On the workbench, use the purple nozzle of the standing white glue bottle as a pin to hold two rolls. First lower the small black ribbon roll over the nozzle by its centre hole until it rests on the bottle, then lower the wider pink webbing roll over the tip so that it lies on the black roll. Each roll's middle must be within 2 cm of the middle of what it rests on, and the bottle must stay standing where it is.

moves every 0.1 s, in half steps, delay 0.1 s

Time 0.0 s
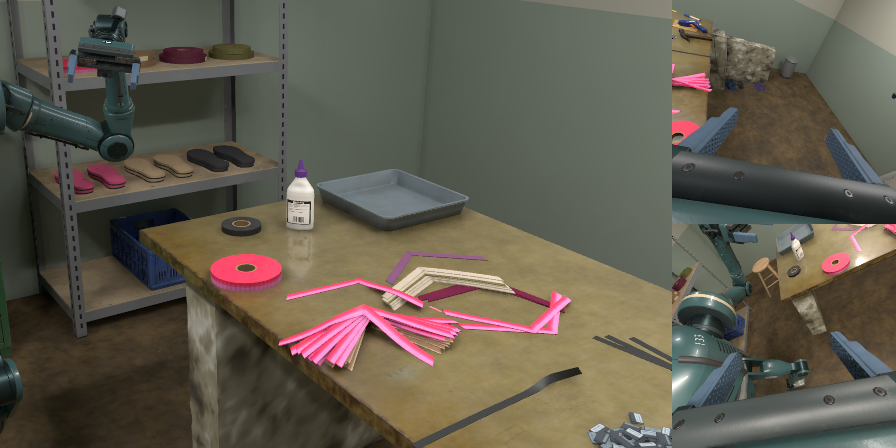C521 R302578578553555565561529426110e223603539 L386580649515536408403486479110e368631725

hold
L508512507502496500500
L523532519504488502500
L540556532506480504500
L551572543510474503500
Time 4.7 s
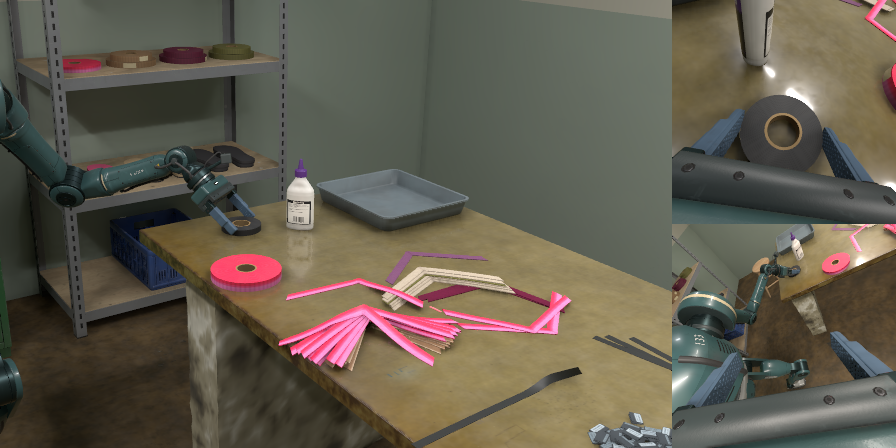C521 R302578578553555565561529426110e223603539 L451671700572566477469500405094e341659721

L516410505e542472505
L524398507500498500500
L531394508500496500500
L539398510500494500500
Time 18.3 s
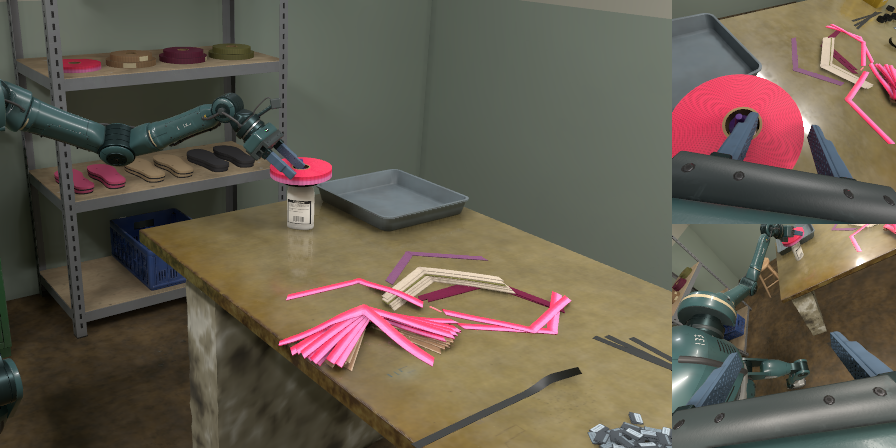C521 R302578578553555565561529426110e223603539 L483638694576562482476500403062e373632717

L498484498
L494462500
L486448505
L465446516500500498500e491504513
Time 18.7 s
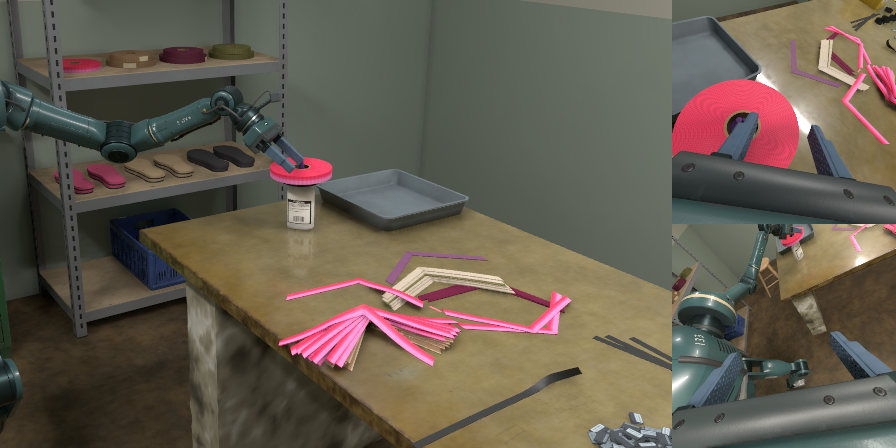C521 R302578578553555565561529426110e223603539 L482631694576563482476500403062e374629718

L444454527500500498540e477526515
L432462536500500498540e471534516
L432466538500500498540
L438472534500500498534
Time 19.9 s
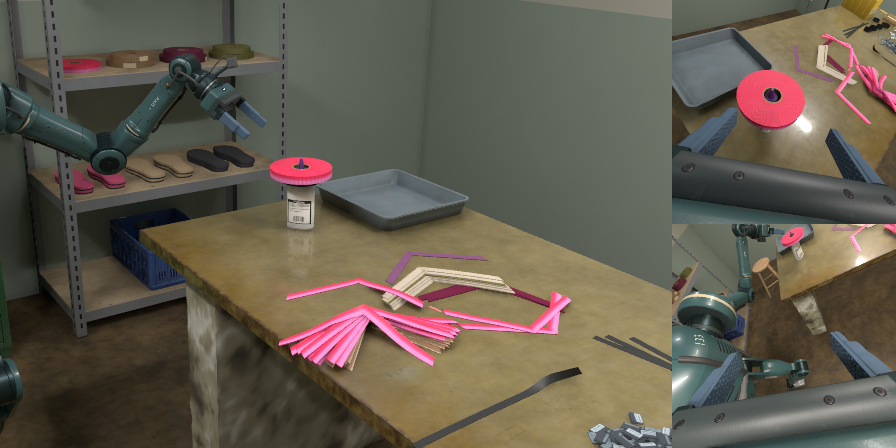C521 R302578578553555565561529426110e223603539 L458617706577560481476500403110e364639723

hold
hold
hold
hold
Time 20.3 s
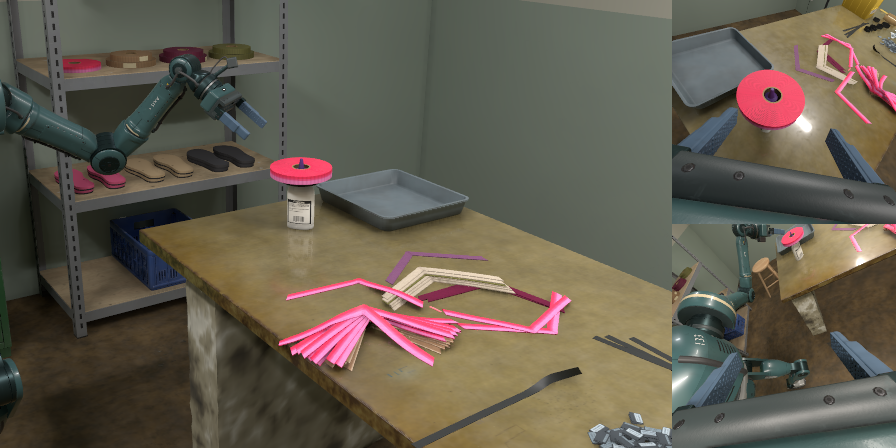C521 R302578578553555565561529426110e223603539 L458617706577561481476500403110e364639723

done
